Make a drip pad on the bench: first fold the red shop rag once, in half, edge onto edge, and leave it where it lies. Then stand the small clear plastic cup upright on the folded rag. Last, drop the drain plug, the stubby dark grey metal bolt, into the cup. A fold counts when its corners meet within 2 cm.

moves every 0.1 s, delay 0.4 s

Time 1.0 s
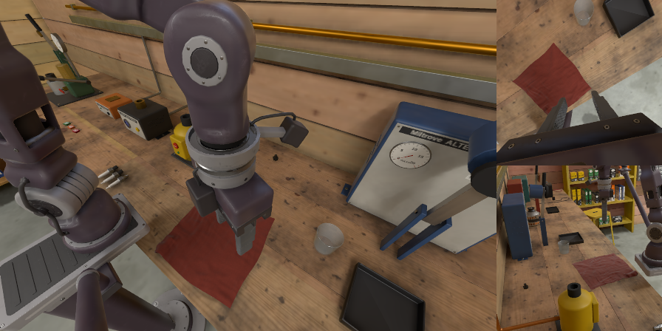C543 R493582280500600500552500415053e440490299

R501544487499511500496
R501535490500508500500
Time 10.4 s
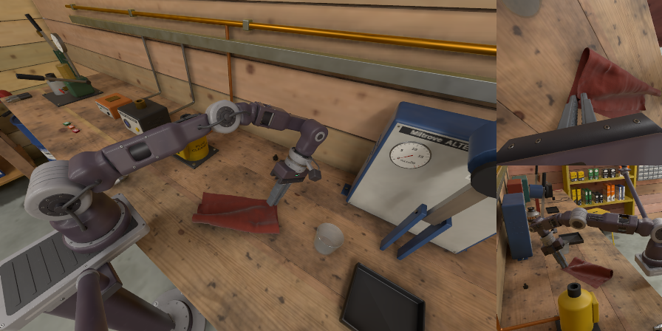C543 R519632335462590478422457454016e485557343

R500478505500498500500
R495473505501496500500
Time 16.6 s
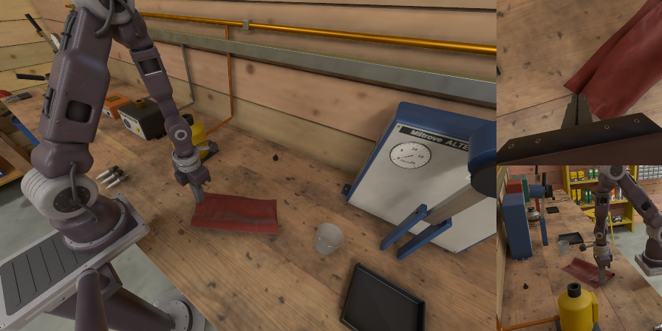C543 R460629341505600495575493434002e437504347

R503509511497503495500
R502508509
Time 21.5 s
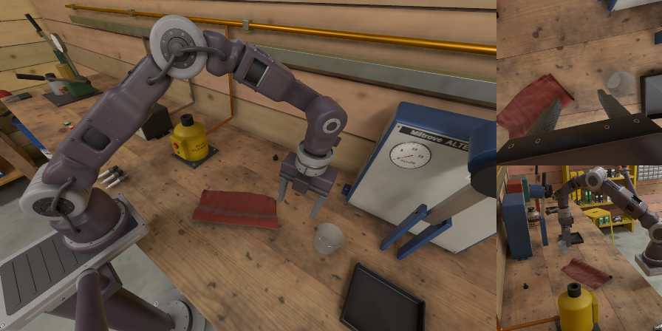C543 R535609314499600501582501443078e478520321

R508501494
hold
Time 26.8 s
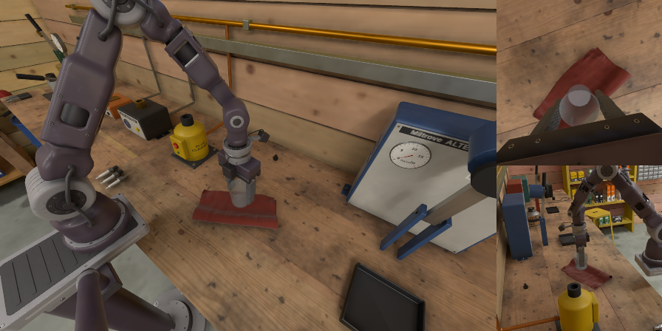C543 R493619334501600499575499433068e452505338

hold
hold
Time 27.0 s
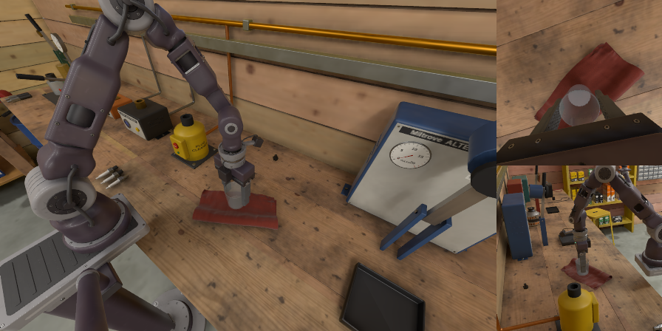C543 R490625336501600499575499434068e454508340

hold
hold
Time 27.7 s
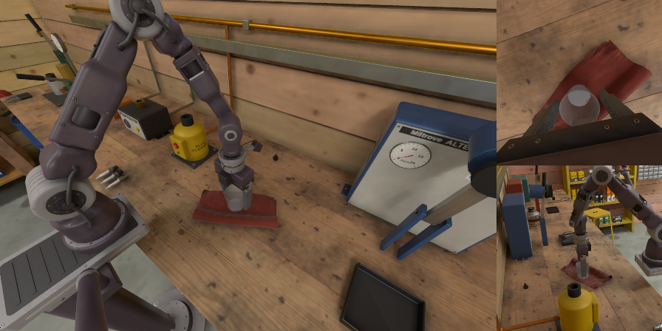C543 R490627336501600500575500434085e456509340

R518470527501500500500
R525483538501500499500
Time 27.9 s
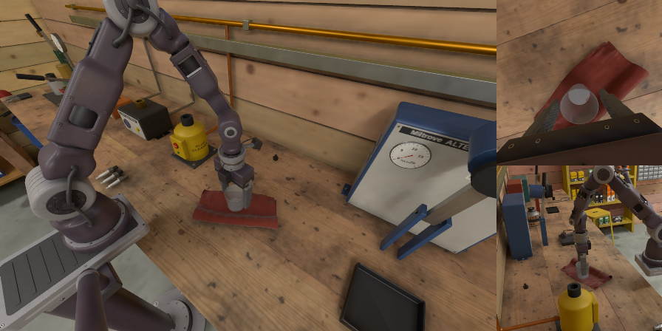C543 R490624336501600500575499434085e454507340

R530495545502500498500
R532501548503500498495
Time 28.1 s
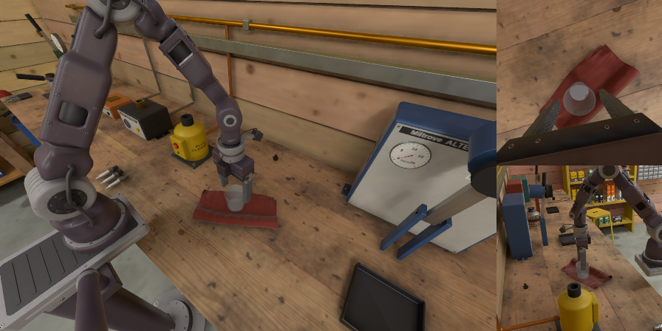C543 R490616337501600500575500434085e449503337

R533502549503500498500
R532502549503500498495
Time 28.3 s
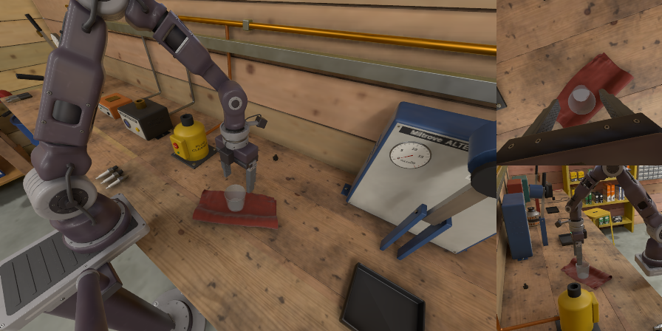C543 R494609342501600501575500434085e446502337

R532503549503500497500
R532506548504500497495
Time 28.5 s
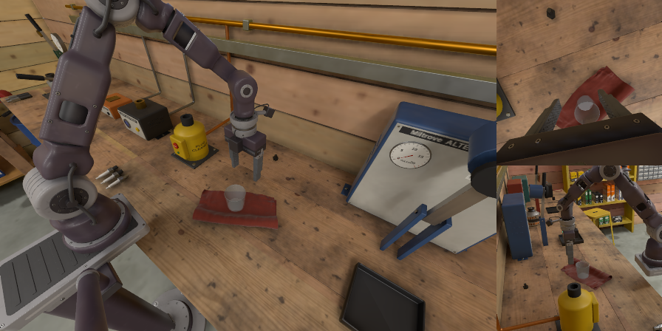C543 R500608351502600501575499433080e449505341

R532510548
R529515544502499499495
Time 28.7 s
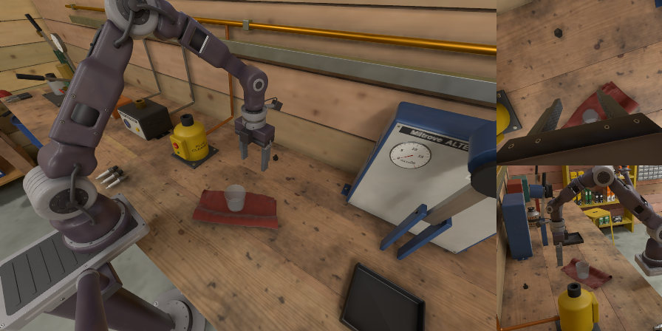C543 R507608361503600503575500433075e453511346

R525518538
R518516527502500499495
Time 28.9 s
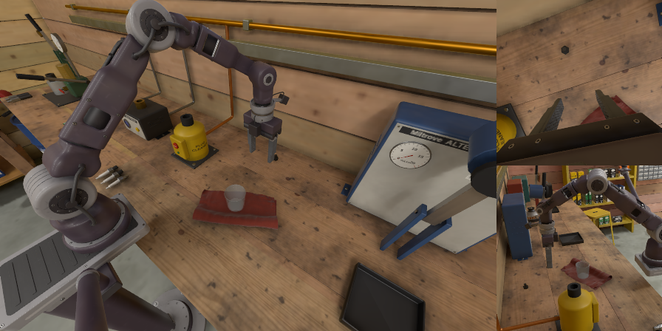C543 R513608371504600504575499433070e457517350

R512512517
R506506509501500499495
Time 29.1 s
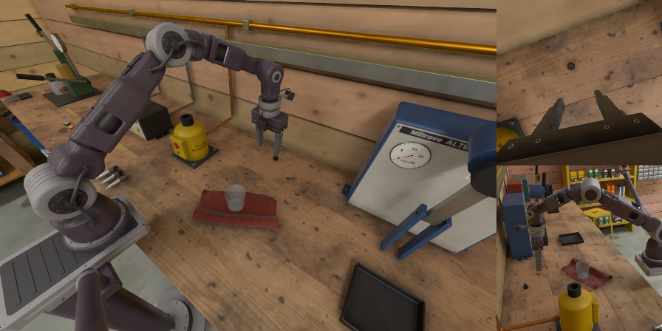C543 R521611383505600506575500434060e465532355

hold
R501501501501500500495
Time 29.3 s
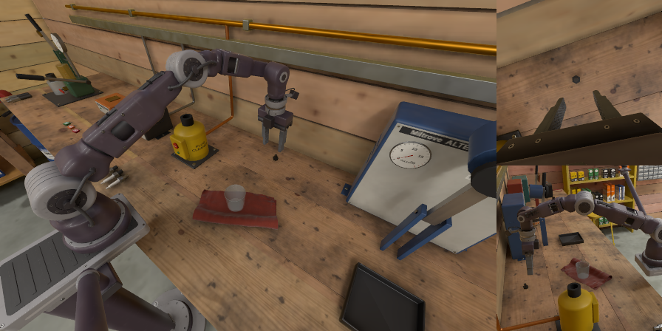C543 R526614390505600506575500434055e469542357

hold
R500500500500500500495
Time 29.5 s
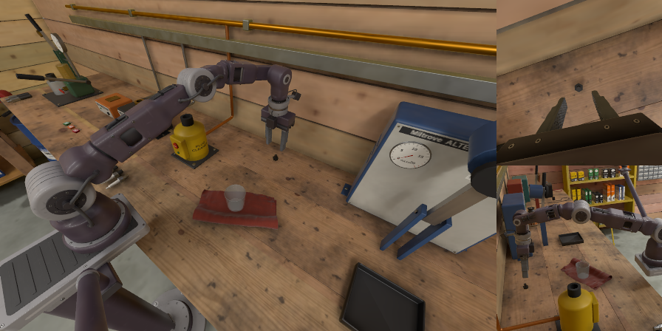C543 R528616392506600507575500434055e470545357

R500500500
R500500500500500500495
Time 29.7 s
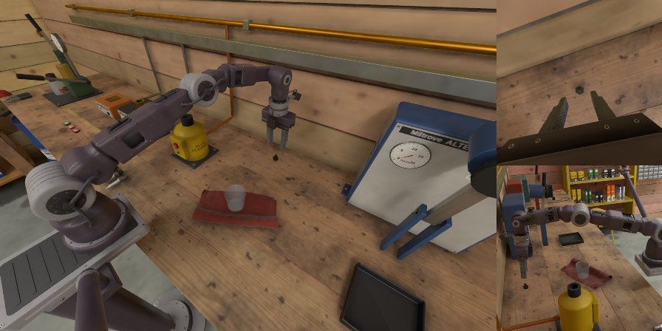C543 R528616393506600507575500434050e470546357

hold
R500501500
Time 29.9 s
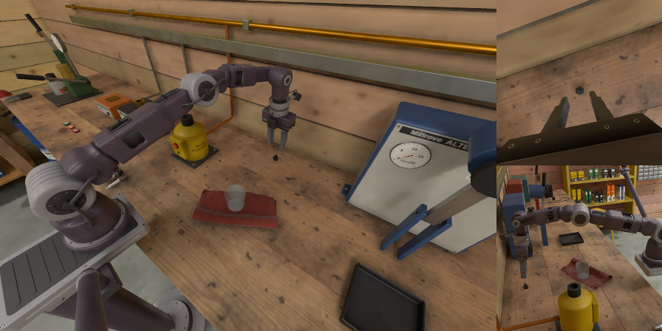C543 R528616393506600507575500434045e471546357

R500505500
R500511500
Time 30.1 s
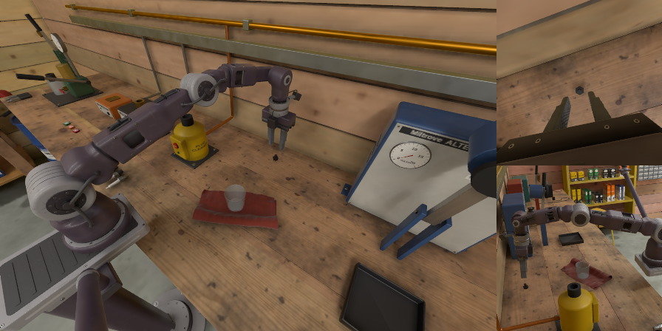C543 R528616393506600507575500434040e471546357

R501518501
R502522502500500500497
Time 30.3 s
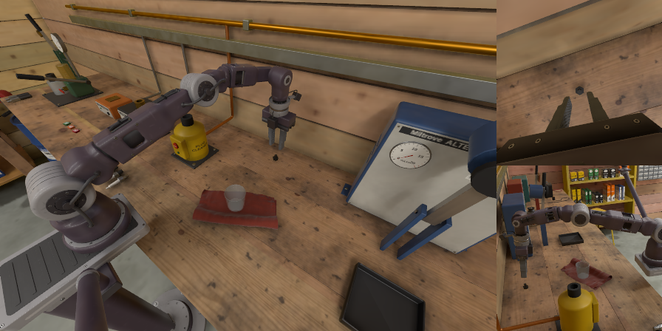C543 R528616393506600507575500434035e471546357

R502523502
R501521501
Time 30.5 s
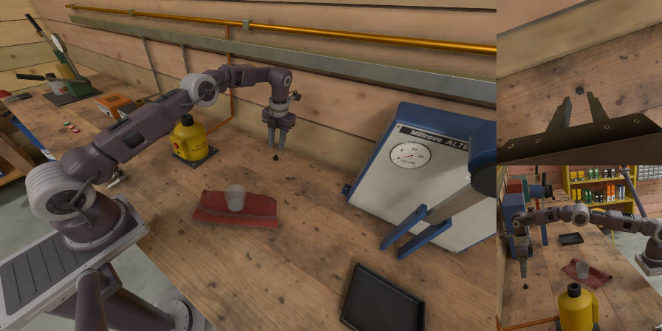C543 R528617393506600507575500434035e471546357

R501517501
R501512501
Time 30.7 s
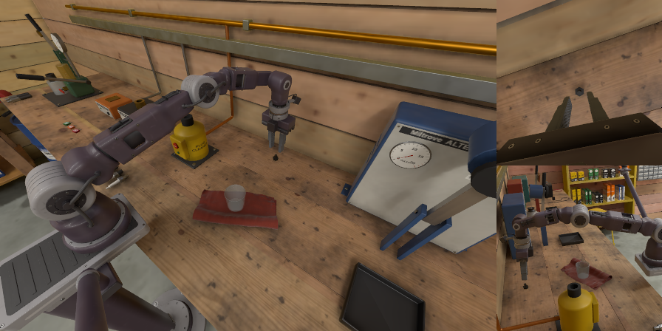C543 R528621393506600507575500434035e471548358

R501506500
R500502500
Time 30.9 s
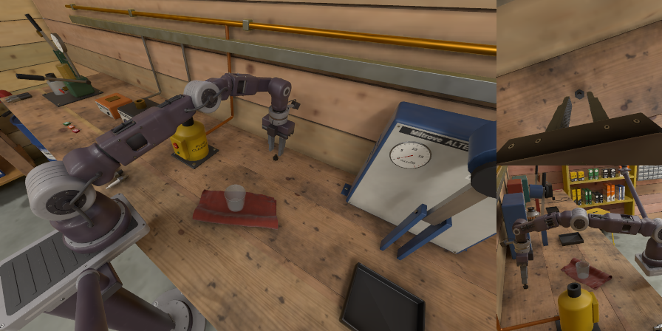C543 R529626394506600507575500434034e472551358

hold
R500500500500500500495
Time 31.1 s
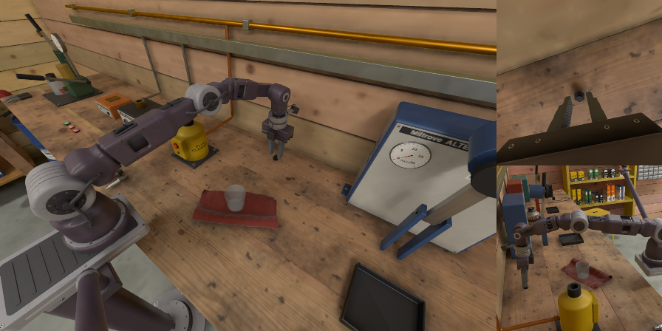C543 R529630394506600507575500434032e472554359

hold
hold
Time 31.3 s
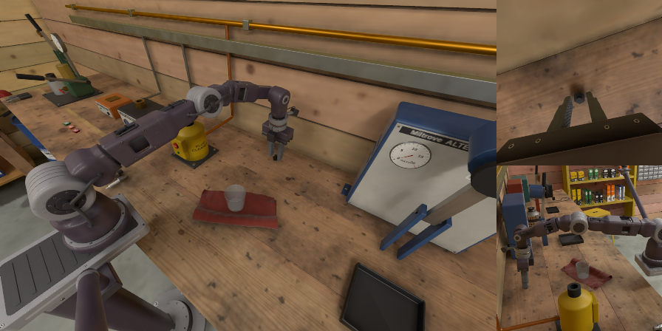C543 R529631394506600507575500434032e472555359

hold
R500500500500500500495
hold
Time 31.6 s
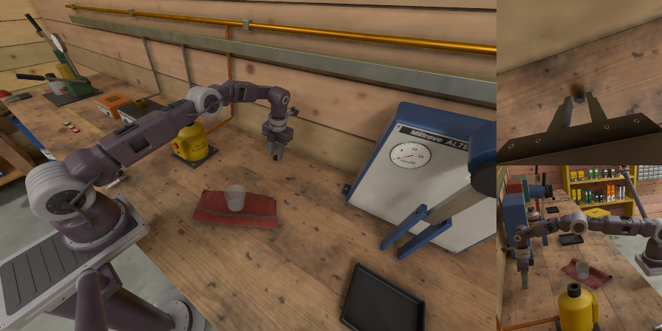C543 R529631394506600507575500434032e472555359

R500500500500500500495
hold
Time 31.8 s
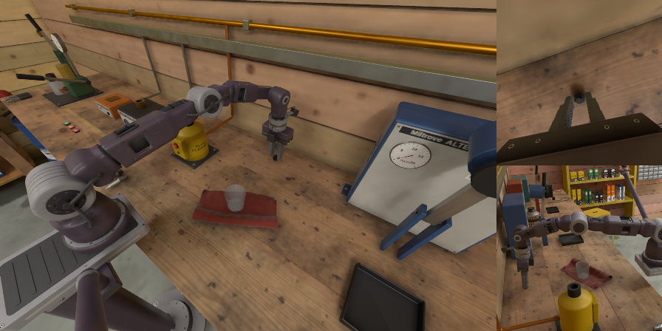C543 R529631394506600507575500434027e472555359

R500500500500500500495
hold
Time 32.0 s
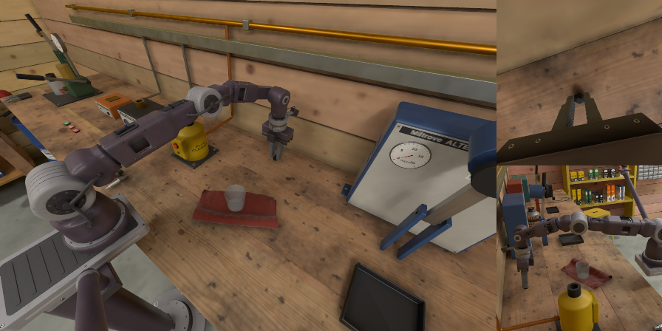C543 R529631394506600507575500434022e472555359

hold
hold
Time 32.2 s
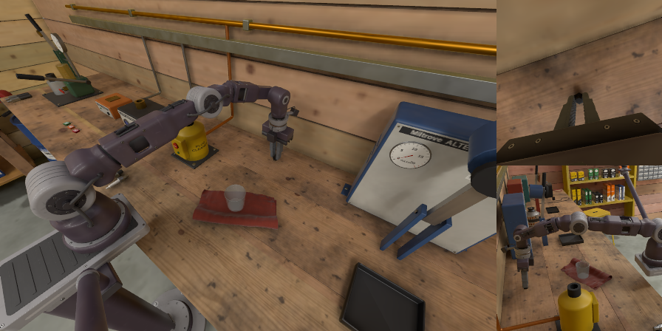C543 R529631394506600507575500434017e472555359

R500494500500500500495
R499485499
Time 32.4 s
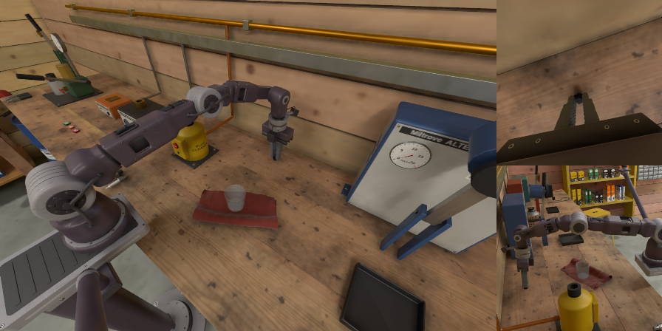C543 R529631394506600507575500434016e472555359

R498472498
R496461495
R490457486e485457496
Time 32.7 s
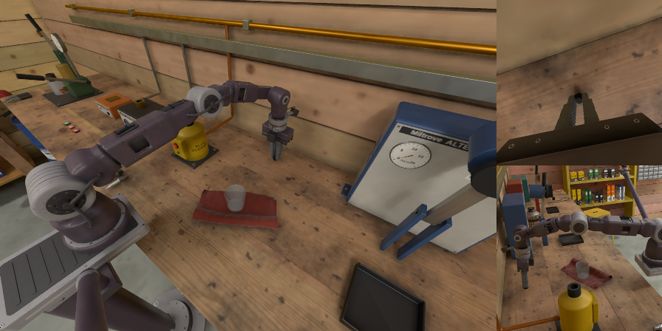C543 R529631394506600507575500434015e472555359

R483460476
R476473465498500501500
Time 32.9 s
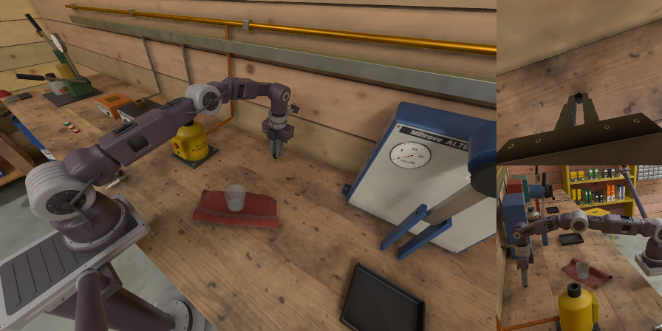C543 R529627394506600507575500434015e472553358

R470487457497500502500
R468496453497500502500
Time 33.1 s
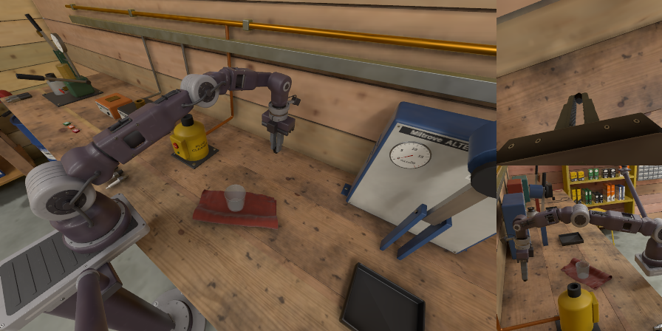C543 R528618392506600507575500434015e471547357

R468500453497500502500
R468500452497500503500
